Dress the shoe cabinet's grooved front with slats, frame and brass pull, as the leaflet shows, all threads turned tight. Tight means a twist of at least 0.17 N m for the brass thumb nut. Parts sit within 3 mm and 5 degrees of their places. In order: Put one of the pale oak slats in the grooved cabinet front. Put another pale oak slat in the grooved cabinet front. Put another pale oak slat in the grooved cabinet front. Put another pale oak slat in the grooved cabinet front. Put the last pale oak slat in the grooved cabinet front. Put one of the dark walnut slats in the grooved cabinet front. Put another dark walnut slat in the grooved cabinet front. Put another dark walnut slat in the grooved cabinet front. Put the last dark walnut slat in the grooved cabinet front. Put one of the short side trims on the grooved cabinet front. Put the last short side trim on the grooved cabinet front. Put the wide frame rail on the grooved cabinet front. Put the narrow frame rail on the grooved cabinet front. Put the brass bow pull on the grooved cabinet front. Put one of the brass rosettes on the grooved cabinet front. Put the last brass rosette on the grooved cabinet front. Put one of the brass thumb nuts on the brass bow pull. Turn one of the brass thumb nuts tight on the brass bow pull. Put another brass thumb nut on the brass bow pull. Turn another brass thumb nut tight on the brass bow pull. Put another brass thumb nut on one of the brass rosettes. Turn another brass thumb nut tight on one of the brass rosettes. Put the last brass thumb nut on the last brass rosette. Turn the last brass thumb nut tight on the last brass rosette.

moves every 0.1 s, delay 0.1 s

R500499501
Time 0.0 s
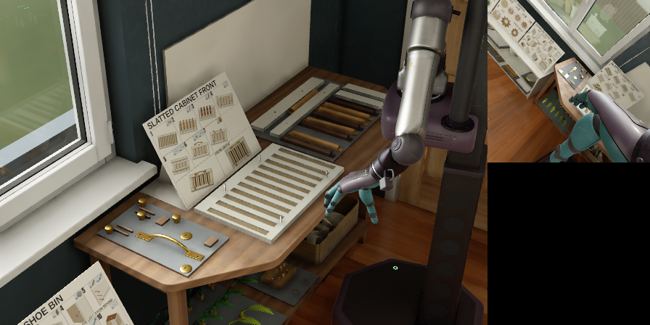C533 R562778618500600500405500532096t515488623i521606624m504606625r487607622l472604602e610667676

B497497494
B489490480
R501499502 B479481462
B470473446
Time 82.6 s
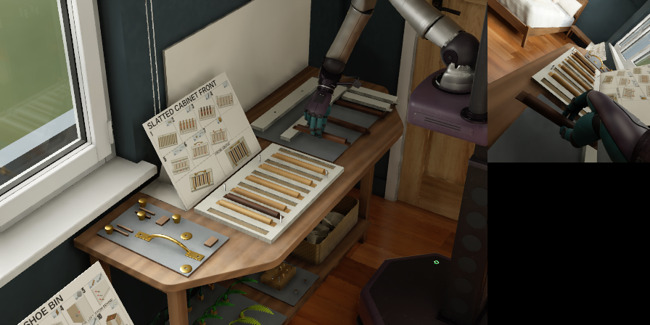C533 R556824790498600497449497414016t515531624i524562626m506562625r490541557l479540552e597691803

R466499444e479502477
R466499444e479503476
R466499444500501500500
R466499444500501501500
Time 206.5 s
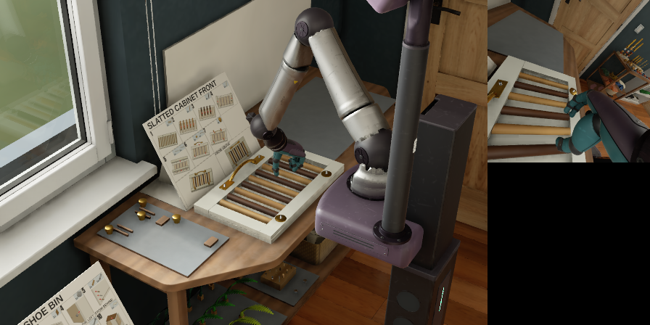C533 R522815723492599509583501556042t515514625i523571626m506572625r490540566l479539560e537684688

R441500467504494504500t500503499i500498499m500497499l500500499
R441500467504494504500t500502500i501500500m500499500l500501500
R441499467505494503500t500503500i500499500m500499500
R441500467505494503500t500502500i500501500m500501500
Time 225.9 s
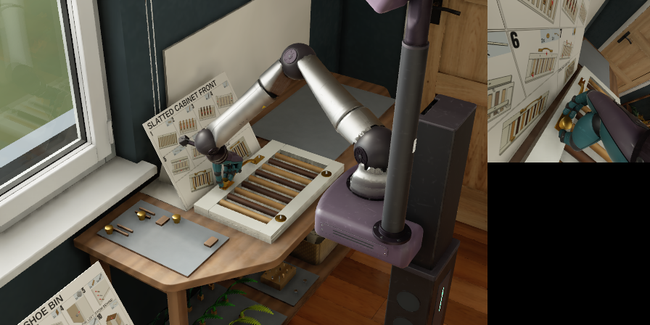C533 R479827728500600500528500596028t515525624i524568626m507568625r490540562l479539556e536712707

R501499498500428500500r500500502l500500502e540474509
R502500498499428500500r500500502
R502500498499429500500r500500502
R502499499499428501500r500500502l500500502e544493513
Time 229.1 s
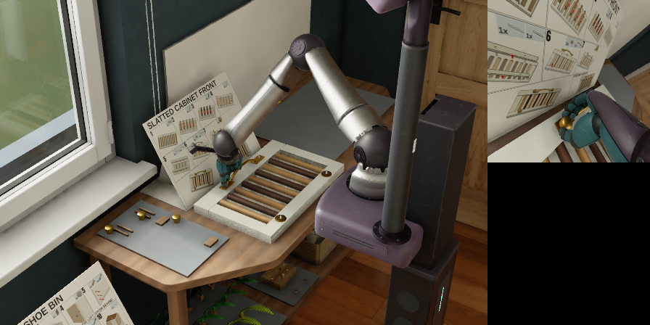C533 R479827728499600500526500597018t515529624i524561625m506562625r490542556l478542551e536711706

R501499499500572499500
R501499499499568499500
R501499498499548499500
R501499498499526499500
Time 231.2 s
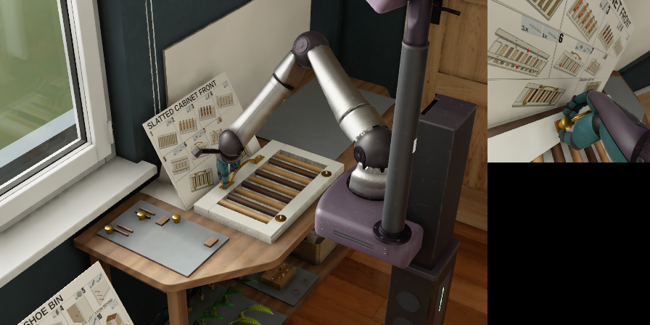C533 R479827728501600500466500594028t515525625i524568625m506568626r490541563l478540556e544705708

R502500499500429501500
R502499499500429501500r500500502l500500502
R502499499500428501500
R502499500499428500500l501500501e520513512
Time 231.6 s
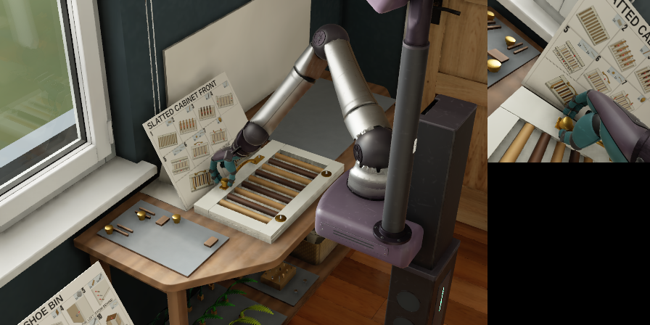C533 R478827727500600501404500529028t515525625i524568625m506568626r490540566l478540559e557704712

R503499500499428500500l501500501
R503499501499429500500
R502500501499429500500t500506500i499495500m500494500e485534509
R502500501499429500500
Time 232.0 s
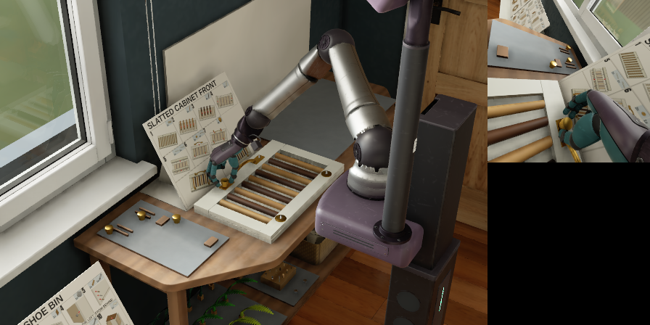C533 R479827727501600501409501459026t515526625i524567625m506567626r490540566l479540559e558711716

R502500501499432500500t500506500i500495500m500494500
R501499501499450500500t500500499i500495500m500494499
R501499500499472500500i500495500m500499499
R501499500500489500500t500505499i500499500m500497499
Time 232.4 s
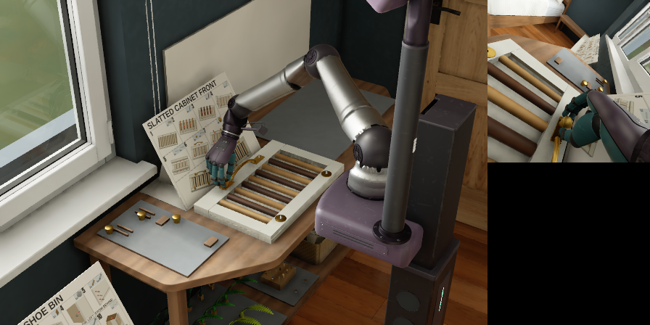C533 R479827727500600500450500413020t515527625i524562626m506562626r490540566l479540559e549722716

R501499500500500500500t500512498i499498499m500496498r500500498l500500499
R500499500500521500500t501516496i499496498m500494497r500500497l500500497
R500499500500545500500t501516496i499494498m500492497
R500499499500563500500t501514496i499494498r500500497
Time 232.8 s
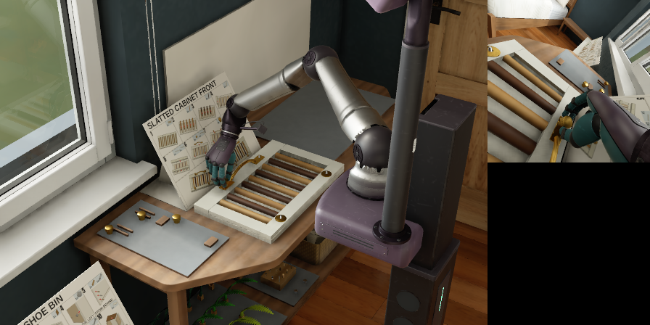C533 R479827728501600500429500429018t515530624i524562625m506563626r490540563l479540557e552719716

R500499499500571500500r500500497l501501498
R500499499500572500500t501513496i499495498m499493497l501501498
R500499500501572501500t501515496i499495498r500500497l501501498
R501499500501572500500l500500498
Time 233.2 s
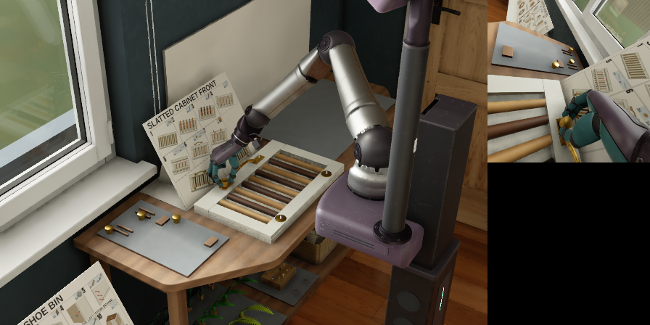C533 R479827727501600499400501494018t515529625i524561625m506562625r490540561l479541555e560708715

R501499500501573500500m500494498r500501497l500500498e484484489
R501499500501573500500l500500498
R501499500501572500500
R501499500501572499500r500501498l500501498e456504485
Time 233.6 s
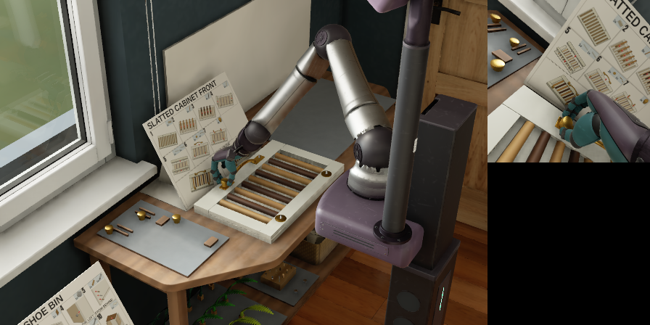C533 R479827728499600499429500571018t515529625i524562625m506562626r490541558l479541552e553704711

R501499500501572499500
R501499500501573499500e455519487
R501499499501572499500m500493497r499501499
R501499499501572499500
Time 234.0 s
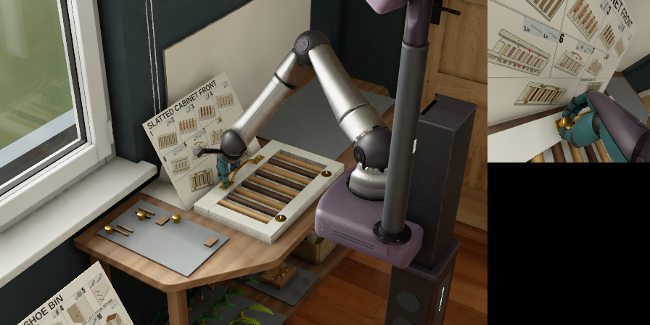C533 R479827728499600500515500599018t515529625i524562625m506562626r490542556l478542551e538708707

R501499499500572499500
R501499499500573499500
R500499499499569499500t501511497i499496499m500495498
R500499499500549499500t500504499i500499499m500498499
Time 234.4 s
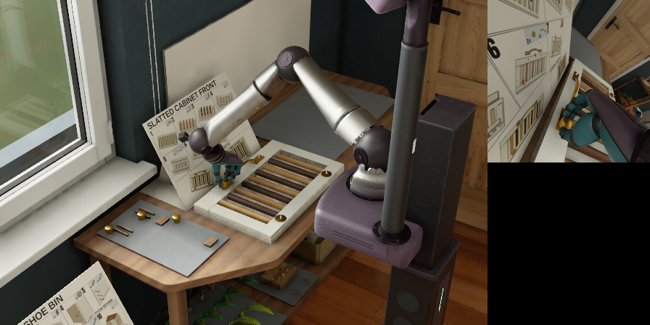C533 R479827728500600500577500564018t515529625i524562625m507562626r490542556l478542551e528719704

Rt500499500i500501500m500501500
R501499499500507500500t500497500i500503500m500503500
R501499500500496500500t500495500i500505500m500505500
R500500500500475501500
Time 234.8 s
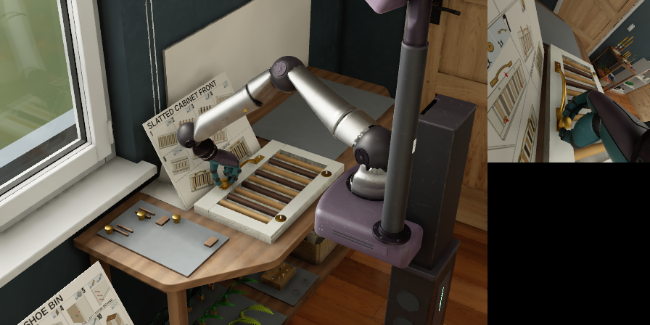C533 R479827727501600500589499546024t515526625i524565625m507565626r490542556l478542551e526723704

R500500501500454500500t500498500i500502500m500504500r500499501l500499501e514477503
R500499500500437500500i500501501r501497503
R501499500500431500500t500501500r500498506l501498505
R501499499499429500500r500499505l501499504
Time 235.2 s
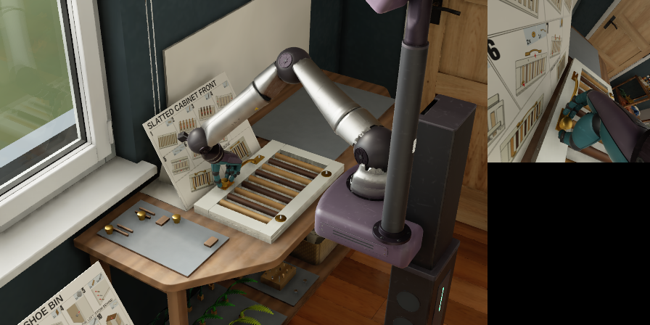C533 R479827728500600501547499588030t515524625i524568626m507569626r490540559l478540553e532714705

R501499498499428500500i500501500
R501499498500428500500m500499500r500500502l501499503e540475510
R501499498500428500500r500500502
R502500498500428500500r500500502l500499503
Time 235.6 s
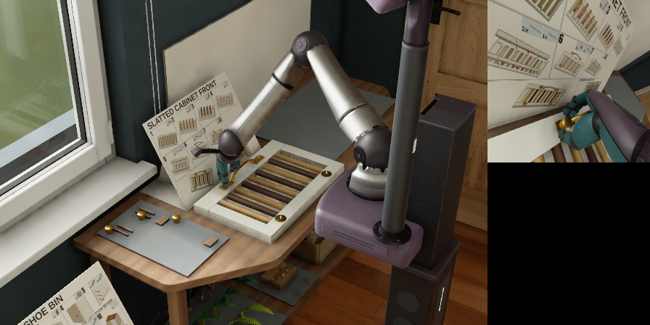C533 R479827728501600500467500594029t515525625i524569626m507569626r490540563l479539557e544705708

R502500498499428500500r500500502e545495515
R503500499499428501500r500500502
R502499499499428501500r500500502l500501501
R502499500499428501500
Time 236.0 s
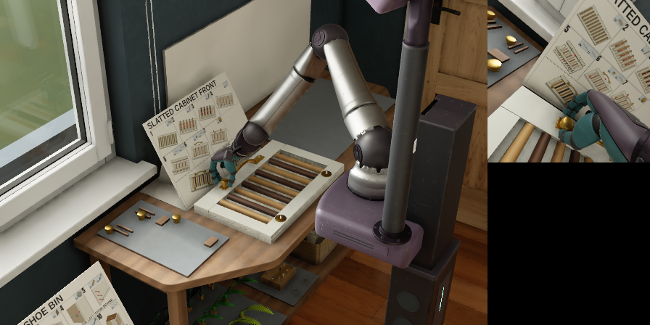C533 R479827727501600500408501539029t515525625i524569626m507568626r490540565l478539559e557704712

R502499500500428500500
R503500501500429500500
R503500501499429500500t500506500i500494500m500494500e486535510
R503500501499429500500
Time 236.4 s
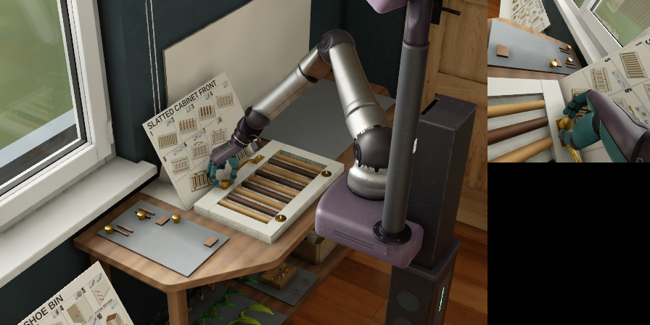C533 R479827727501600501409501459027t515525625i524568626m507567626r490540566l478539559e558712716

R502499501499432500500t500506500i500494500m500494500
R501499501499450500500t500500499i500494500
R501499500499472500500i500494500m500499499
R501499500500489500500t499505498i499498499m500497498
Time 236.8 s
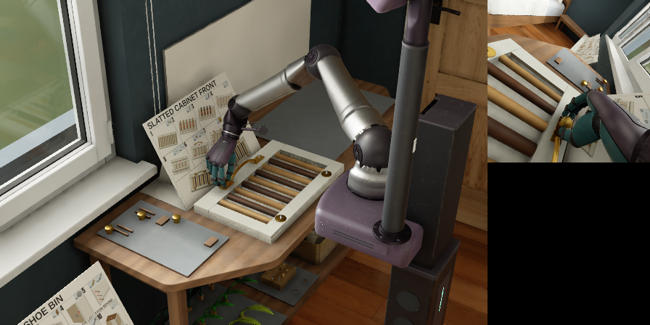C533 R479827727500600500451500413020t516527624i525561626m507563626r490540566l478539559e549722716

R501499500500496500500t500512498i499497498m499495498r500500498l501500499
Rt501516496i498495497m499493497r500500497l501500497
R500499500i499493497m499492497
Ri499493498r500500497
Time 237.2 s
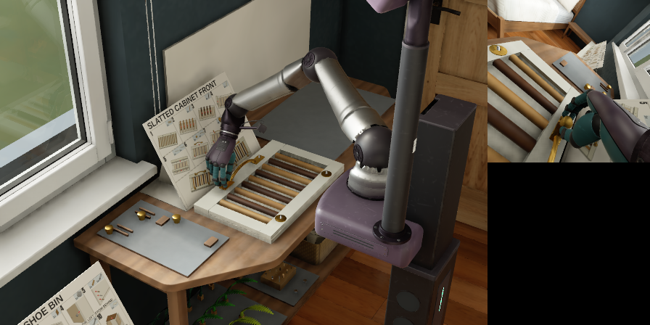C533 R480827728500600500454500411017t516530624i524562625m506563626r490540563l479539557e549723716

Rr500500497l500500498
Rt500511497l501500498
Rt500509498i499495499m500494498r500500497l500501498
R500499499500512500500l500501498
R500499499500535500500r500501497l500500498
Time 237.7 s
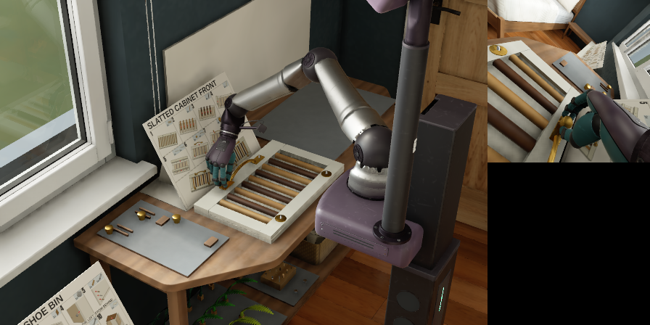C533 R479827728500600500453500412018t516530624i524562626m506563626r490540560l479540554e549722716

R500499500500556500500t500511497l500501498
R500499500500568500500
R500499500500571500500r500501498l500501498
R500499500501572500500
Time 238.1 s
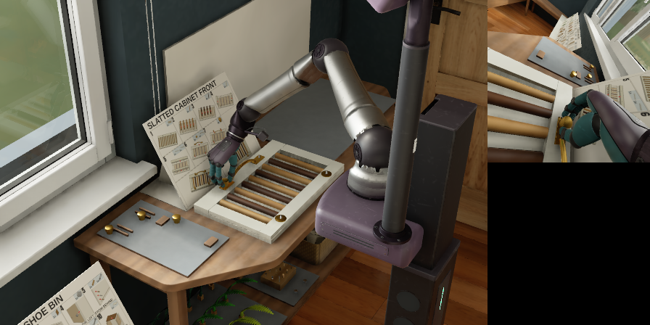C533 R479827727501600499411500454018t515529624i524561626m506562625r490541558l478541552e559712716

R500499500501572501500t500513497i498495498m500494498r500501499l500501499
R501499500501573500500t501515496i498495498r499502499e488480488
R501499500501573500500t501516496i499494498
R502499500501572499500
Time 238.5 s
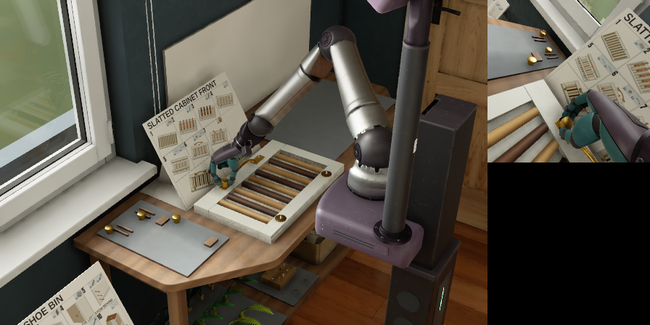C533 R479827727500600499407500536018t514528625i523561625m506562626r490542556l478542551e557704712

R502499500502572499500t502515496i499495498
R501499500502572499500m500493497e453506484
R501499500501572499500
R501499500501572499500
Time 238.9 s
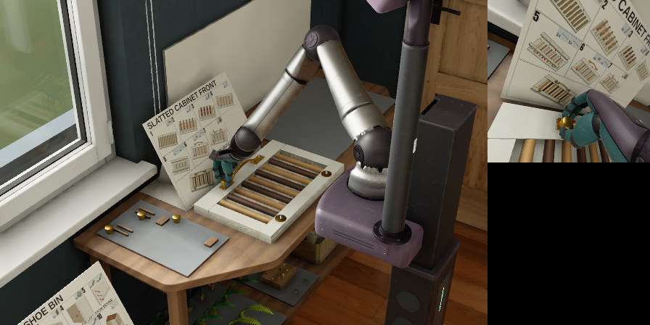C533 R479827728499600500474500596018t515529625i524561625m506562626r490543556l478542551e543705707

R501499499501572499500
R501499499500573499500
R501500499500573499500e470540496
R501500499500572499500
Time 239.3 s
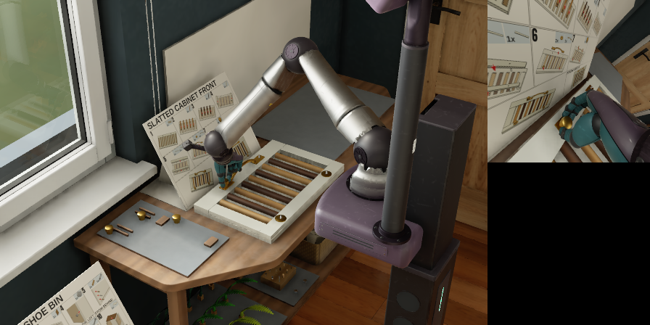C533 R479827728499600500545500589018t515529625i524561625m506562626r490543556l478542551e531714704

R501500499500559499500t501508498i500497499m500497499
R501499499500536499500t501500500i500501500m500499500
Rt500498500i500502500m500502500
R501499499500502500500t500496500i500504500m500504500
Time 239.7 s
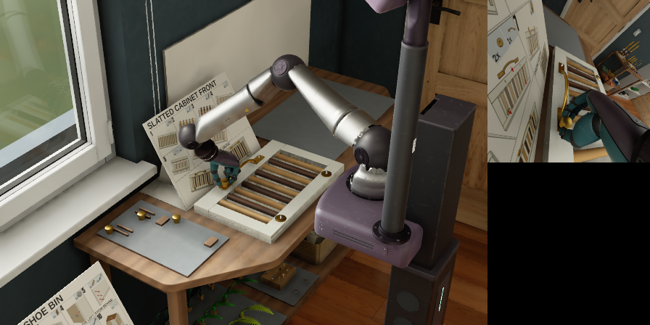C533 R479827728501600500589499546020t515528625i524562625m506563626r490543556l478542551e526723704

R500500499500486500500t500496499i500505500m500507499r500499502l500499501
R500500500500464500500i500505500m500505499r501497503l501498505
R501499500500444500500t500499500r500498506l500498503
R501499500499433500500r500499504l501498505
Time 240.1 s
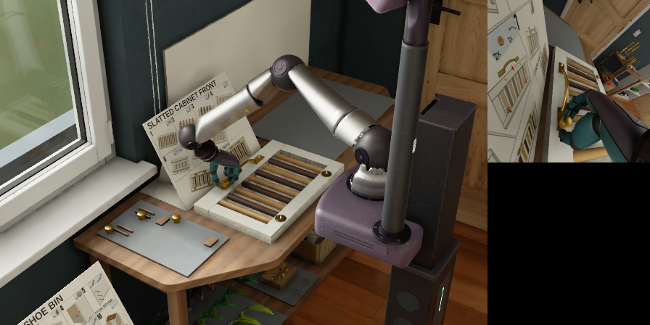C533 R479827728501600501577499564030t515524624i524568625m506569625r490541558l478541554e528718704

R502499499499429500500t500501500l500499504
R501499499499428500500t500501500r500500502l501499504
R501499499500428500500r500500502e536472508
R501499498500428500500r500500502
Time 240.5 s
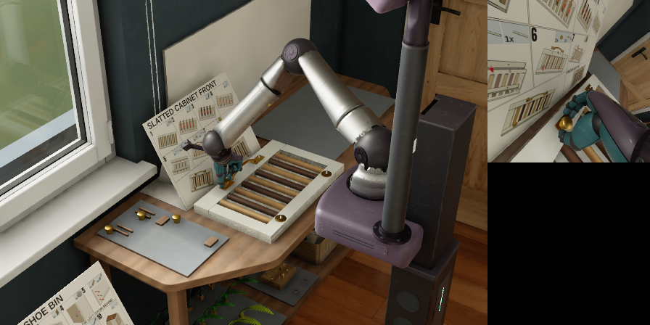C533 R479827728501600500507500600029t515525624i524569625m506569625r490540562l478539558e538707706

R501499498500429501500r500500502l500500501e544485514
R502499498499429501500r500500502
R502499498499428501500r500500502
R502500499499428500500
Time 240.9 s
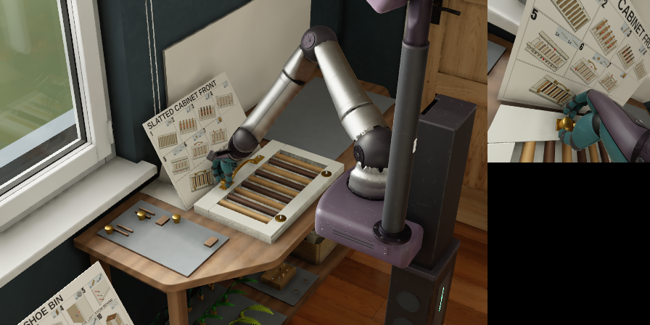C533 R479827728500600500432500573029t515525624i524569625m506569625r490540565l478539560e551702710

R503500500500428500500
R503500500500428500500e522522516
R503499501500428501500
R502499501499429501500
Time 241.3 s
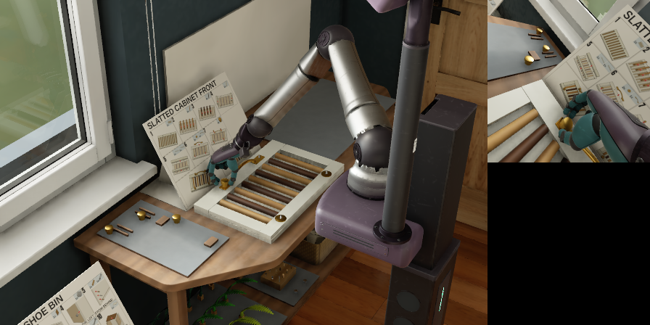C533 R479827727501600501400501499029t515525624i524569625m506569625r490540566l478539560e559708715

R502499501499429500500t500505500i500496500m500496500e481537508
R502499501499429500500
R502499501499440500500i500496500m500496500
R501499501499461500500t499499500i500496500m500496500
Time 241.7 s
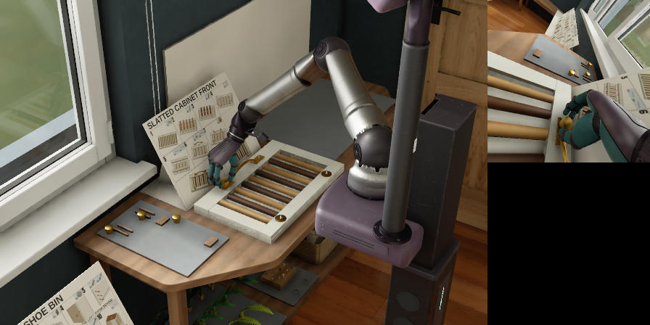C533 R479827727500600501433501426023t516528625i524565625m506566625r490540566l478539560e552720717

Ri500496501m500496501
R500499499500493500500i500496500m500501500
R500499499500510500500t500503500i500499500m500500499
R500500500500534500500t501508498i499498498m500498498r500500499l501500499
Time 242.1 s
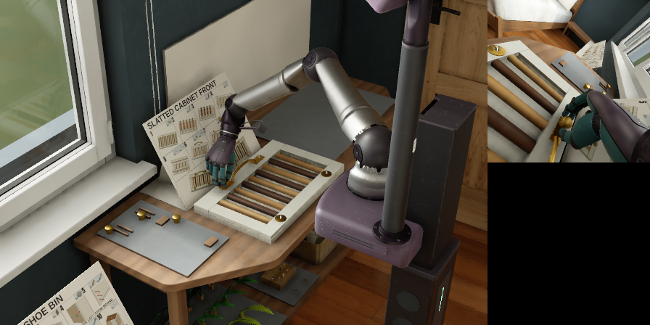C533 R479827727500600500453500412022t515527625i524562626m506564625r490540566l478539560e550723717

R500499500500556500500t501513497i499496498m500495498r500500497l501500497
R501499500500568500500t501507498i499497499m500497500
R501499499500572500500t502507499i499496499m500497500r500500497
R500499499500573500500t502509498i499495499m500497499r500500497l501501497
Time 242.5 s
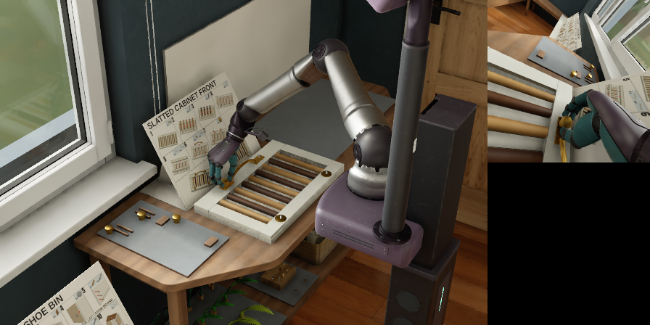C533 R479827728501600500411500454019t514529624i524563625m506563625r490540563l479539557e559712716

R500499499501573500500t502510497
R501499499501573500500t502512497m500496499r500500497e484478486
R501499499501573500500t503513497m500496499r500501497l500500498
R502499499501573500500m500497499l500500498
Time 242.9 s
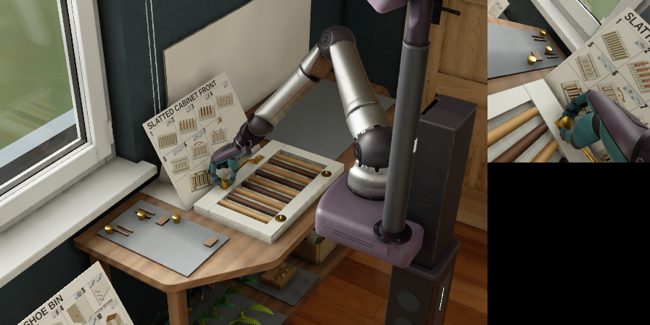C533 R479827728500600499411500545018t514528624i524561625m506562625r490540559l479540554e556704712

R501499499501572500500i499496498r500501498l500500498
R501499499501572499500i499495498r500501498l500501498e451504482
R501499499501573499500
R501499499501573499500
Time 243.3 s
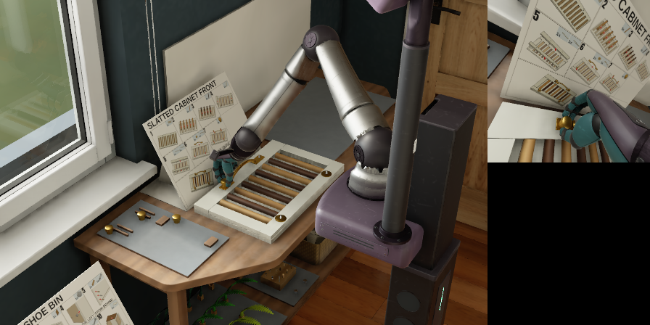C533 R479827728499600499473500596018t514529624i523562625m506562625r490541557l479541552e542704707

R500499499501573499500r499501499l500501499
R500499499500573499500e466534493
R500499499500573499500
R500499499500573500500
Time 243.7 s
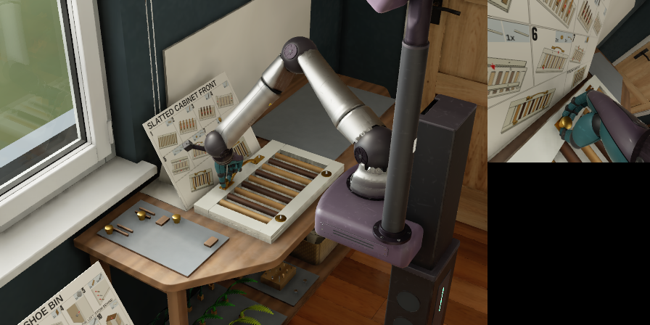C533 R479827728500600500554500584018t514529624i524562625m506562625r490542556l478542551e530714704

R500499498500560499500
R500499499500538500500
R500499499i499495499m499495498r500501500
Rt503510497i499496499m499496498
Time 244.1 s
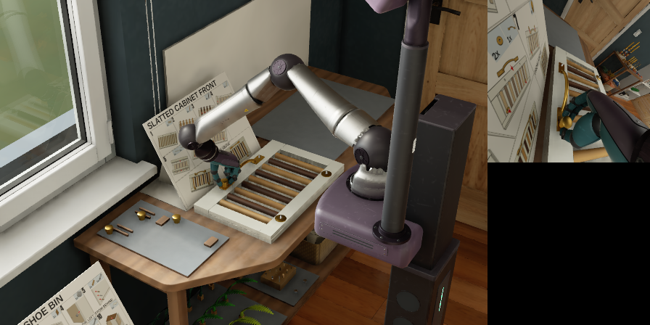C533 R479827728500600500589500545018t514529624i524562625m506562625r490542556l478542551e525722703

Rt503508498m500497499
hold
Rt501506499i500497499m500498499
Rt500502500i500499500m500499500
R501499500500499500500t500499500i500501500m499501500
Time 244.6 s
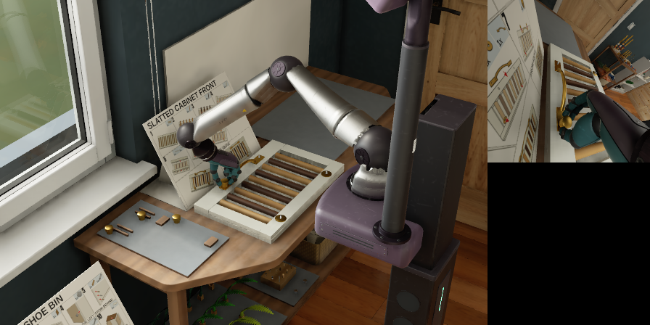C533 R479827727500600500590500544020t515529625i524563625m506563625r490543556l478542551e525722703

R501499500500498500500t500497500i500503500m500503500
R501499500500494500500t500496500i500504500m500504500
R501499500500475500500
R501499500500454500500m500502500r500499502l500499501
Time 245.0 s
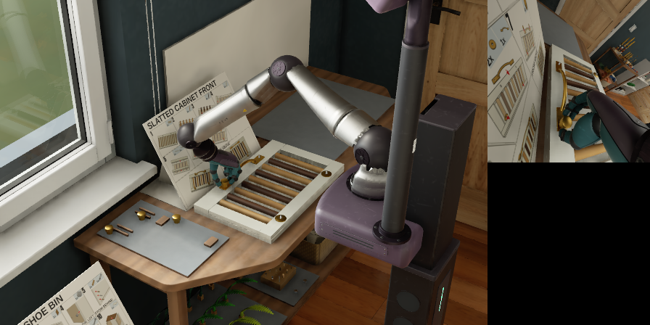C533 R479827728500600500582500557027t515525625i524567626m506567625r490543556l478542551e526721703

R501499500500437500500i500501500m500502500r500500504l501498505
R501499499500431500500i500501500r500499504l500499504
R501499499500429500500r500498506l500500505
R501499498500429500500r500498505l500499504e534471508
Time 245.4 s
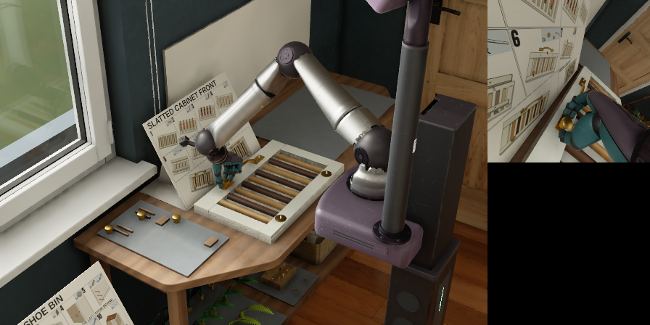C533 R479827728500600501527499596029t515525625i524568626m506568625r490542561l478540555e533709704

R501500498500429500500t500501500r500499504l501499504
R502500498499429500500e542483514
R502500498499428500500r500500502
R502499499499428500500l500500501
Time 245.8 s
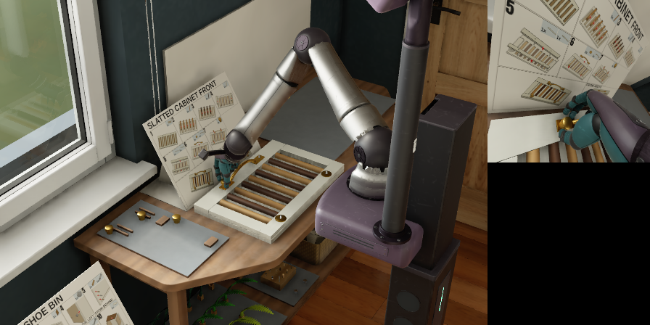C533 R479827728501600500448500585028t515525625i524568626m506568625r490541565l479539559e545702707

R502499499500428500500
R502499500500429501500
R503500500500429501500e534523520
R503500501499429501500
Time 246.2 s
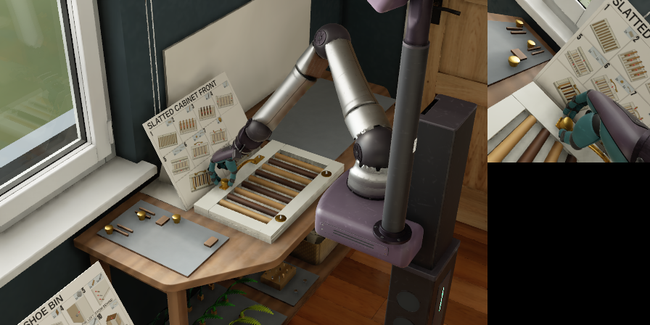C533 R479827727501600501402501519028t515525625i524568626m506568625r490540566l478539560e558705713

R502499501499429501500
R501499502499429500500t500506500i500494500m500496501
R501499502499429500500
R501500502499432500500t500501500i500494500m500495500
